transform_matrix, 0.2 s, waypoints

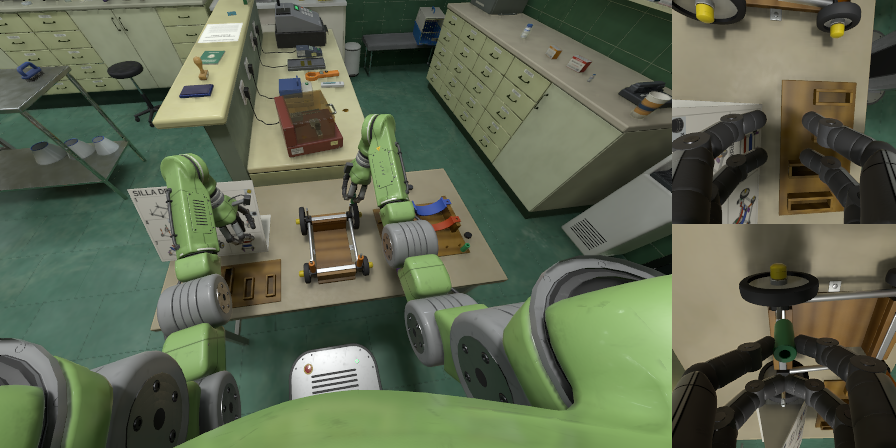R 613 -129 198, 0 26 -97, -100 1 0, 12, tips 18 -13 146, 18 15 146, -18 6 142, -18 -5 142. L 515 222 183, -10 -25 -96, -99 0 11, 29, tips 18 22 146, 18 -23 147, -18 -22 146, -18 23 147. Base. Head -8 56. Camera 105 -9 793, 55 -8 -83, -14 -99 0
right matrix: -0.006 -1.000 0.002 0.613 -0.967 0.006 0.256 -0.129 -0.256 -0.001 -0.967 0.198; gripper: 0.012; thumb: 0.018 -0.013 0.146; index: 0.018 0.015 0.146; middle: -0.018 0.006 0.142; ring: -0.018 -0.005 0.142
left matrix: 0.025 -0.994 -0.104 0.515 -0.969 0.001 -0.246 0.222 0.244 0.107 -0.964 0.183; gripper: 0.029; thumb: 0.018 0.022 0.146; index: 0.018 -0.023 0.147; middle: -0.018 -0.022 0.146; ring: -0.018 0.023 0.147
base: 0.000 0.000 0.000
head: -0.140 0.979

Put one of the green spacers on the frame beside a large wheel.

right matrix: 0.003 -1.000 0.004 0.618 -0.965 -0.001 0.261 -0.118 -0.261 -0.004 -0.965 0.197; gripper: 0.000; thumb: 0.018 0.006 0.136; index: 0.018 -0.013 0.132; middle: -0.018 -0.011 0.133; ring: -0.018 0.012 0.133
left matrix: 0.026 -0.994 -0.105 0.515 -0.969 0.001 -0.246 0.222 0.244 0.108 -0.964 0.183
head: -0.138 0.979
